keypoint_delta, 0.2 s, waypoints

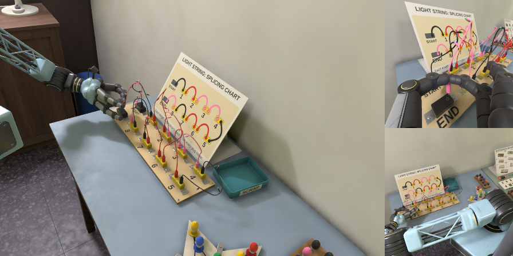R -227 645 1005, 98 21 -6, -6 1 -100, 0, tips 0 -10 159, 30 95 176, 0 7 162, -30 95 177. Base. Camera 751, 5 61 79, 100 -9 0

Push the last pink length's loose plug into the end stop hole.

R501503500500500502500500502t500518487m500470477r500500500 B501500500
